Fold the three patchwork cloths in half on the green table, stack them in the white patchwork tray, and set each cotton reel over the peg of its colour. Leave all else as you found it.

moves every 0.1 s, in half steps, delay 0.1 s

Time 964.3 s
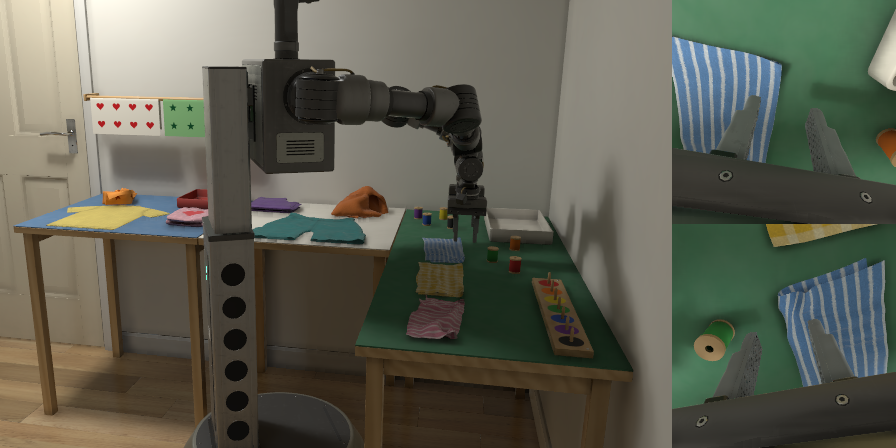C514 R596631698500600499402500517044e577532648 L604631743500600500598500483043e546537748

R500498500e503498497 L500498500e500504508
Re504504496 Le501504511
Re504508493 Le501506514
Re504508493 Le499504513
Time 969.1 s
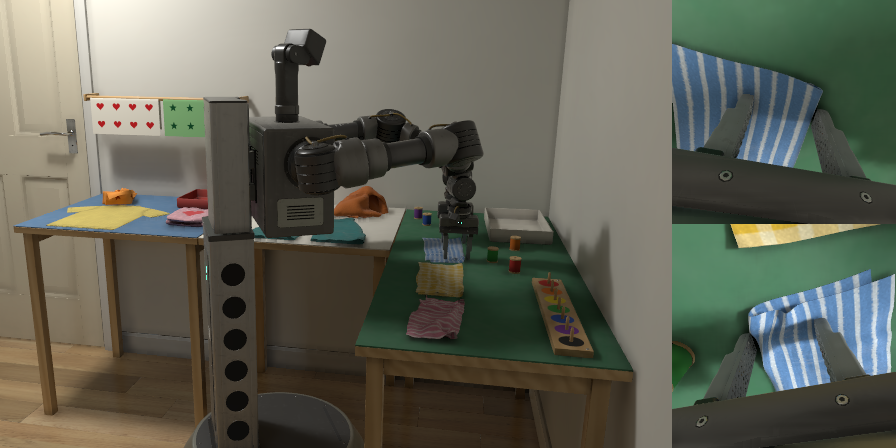C514 R591646700499600501401499513055e578553644 L596646744500600500599500488055e543556766

R500508500 L500508500
hold
R500506500 L500506500
R500506500499500499497 L500506500500500500497
R497506500
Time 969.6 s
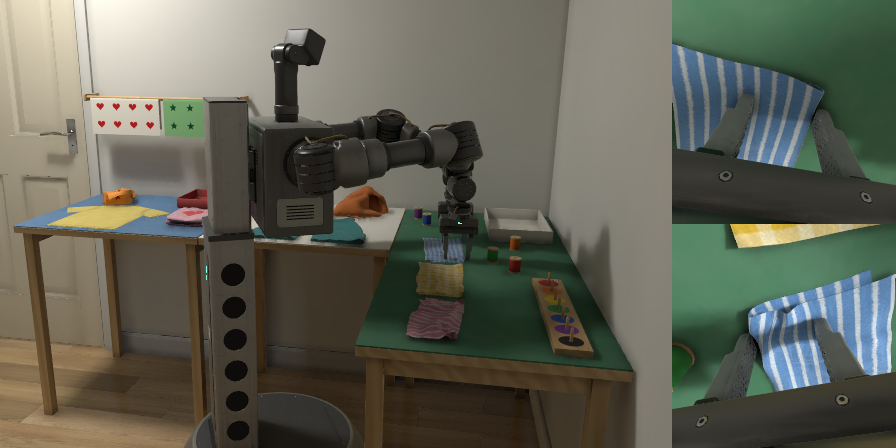C514 R591646700499600501401499513055e578553644 L596646744500600500599500488055e543556765

R497506500499500499494 L497506500500500500492
R497506500
R497506500501500499495 L494508500500500500490
L494506500
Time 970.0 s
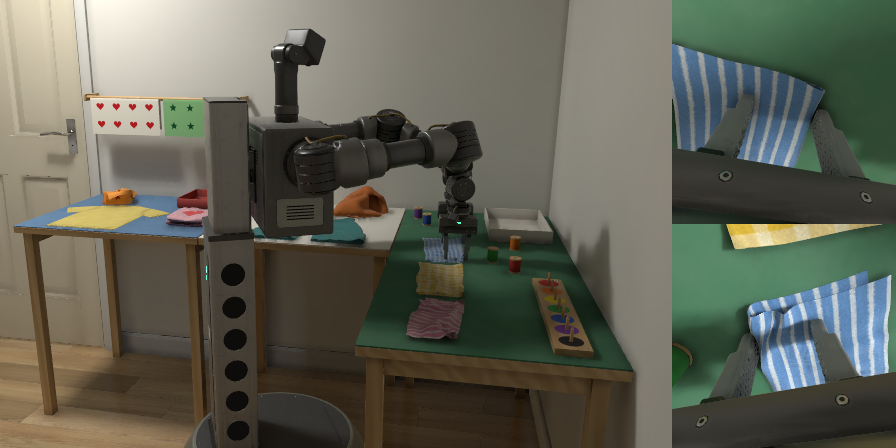C514 R590646700499600500401499513044e578553644 L596646744500600500599500488053e543556765

R497506500500500500496 L497506500500500497490
R497506500 L497506500499500499495
R497506500499500499496 L499506501499500499497
R494506500 L497506500
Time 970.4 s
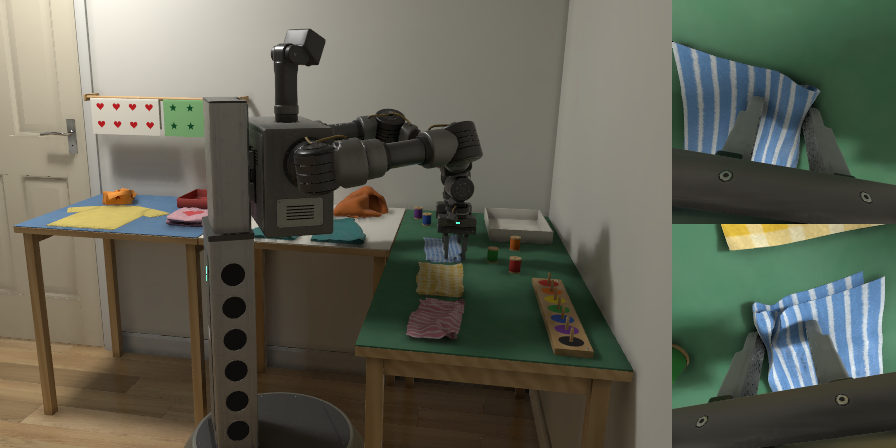C514 R589646700499600500401499513036e578553644 L595646744500600500599500488039e542555767

R497506500500498500495 L496506502500500500495
R494506500500498500500
R497506500500500500496 L499506501499500499496
R496506499 L496506502
